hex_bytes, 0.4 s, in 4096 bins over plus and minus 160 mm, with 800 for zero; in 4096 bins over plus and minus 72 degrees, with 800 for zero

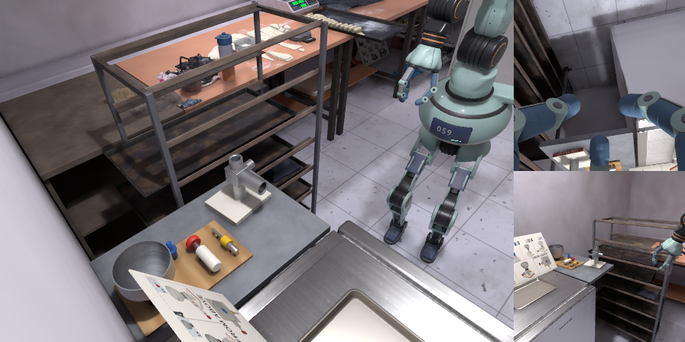R 416 540 931, -26 94 -22, 2 -22 -97, 38, tips 0 -27 147, 24 14 146, -23 14 146. Base. Camera 743, -4 65 76, 100 6 0

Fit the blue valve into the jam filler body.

77887463C7F67F37FFBB1800800800800800800800800800800800800
